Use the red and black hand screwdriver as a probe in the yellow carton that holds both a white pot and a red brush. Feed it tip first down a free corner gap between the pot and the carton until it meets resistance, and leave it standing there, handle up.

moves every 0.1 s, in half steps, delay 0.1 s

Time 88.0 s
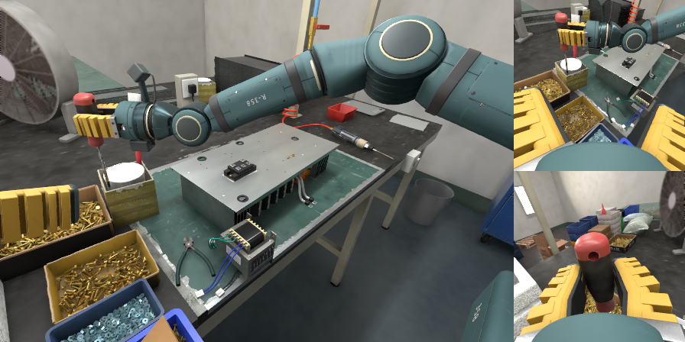C532 R425550365401506509510502600029e551514350 L445540297511534593599502488087e493467217

R500512500
R500512500
R500510500
R500510498
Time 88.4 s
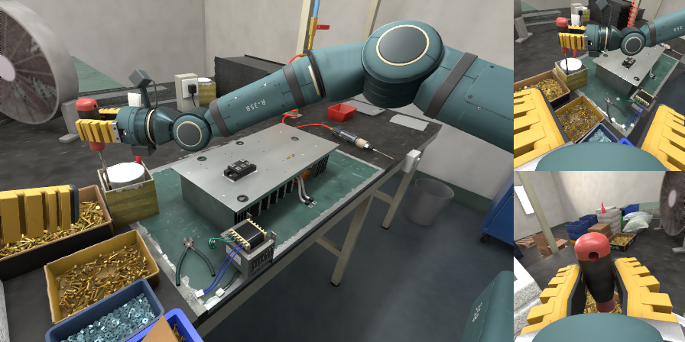C532 R425553365401506509510502600029e551515350 L445540297511534593599502488087e493467217

R500512500
R500512500
R500510500
R500510500
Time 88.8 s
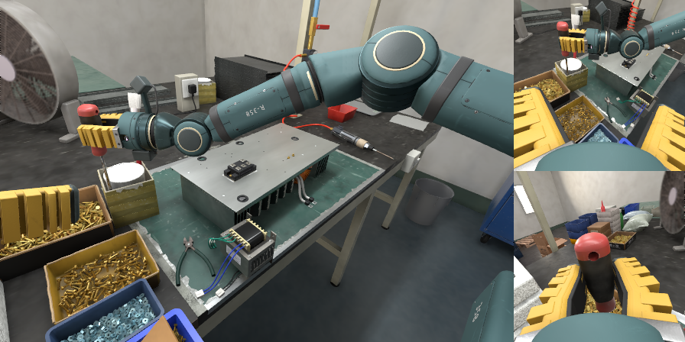C532 R425555365401506509510502600029e550517351 L445540297511534593599502488087e493467217

R500512500
R500512500
R500510500
R500510500
